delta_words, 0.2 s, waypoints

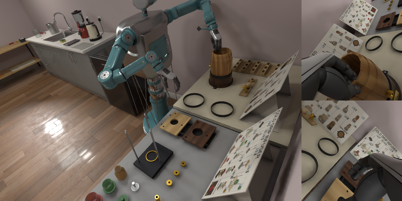R 3 613 905, 0 100 0, 77 0 -63, 59, tips 15 10 124, 24 84 125, 6 84 125. L 356 568 1222, 1 100 0, -29 0 96, 2, tips 16 -37 123, 23 -56 125, 6 -54 125. Base. Camera 1575, -13 60 79, 98 21 0

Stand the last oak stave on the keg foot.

R right 0 open 1t500500500i500501500m500500500 L down 4 tipaway 0 close 2t504452467i495527485m497527482 B500500500
